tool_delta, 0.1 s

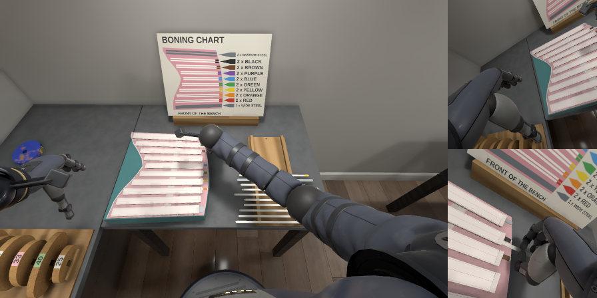R -50 663 500, -6 100 1, 13 0 99, 0, tips 17 37 106, 19 54 108, 6 43 70, -10 41 62, -22 40 56. L -338 435 210, 0 100 0, 22 0 -98, 96, tips 15 12 123, 21 -106 124, 4 -106 125, -13 -107 122, -28 -104 102. Base. Head -13 53. Camera 1468, 0 80 60, 100 0 0

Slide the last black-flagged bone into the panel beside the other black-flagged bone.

R508499500500500500500t500501499i500499499m500500500r500500500l501500500 L501500500 B500500500 E501500
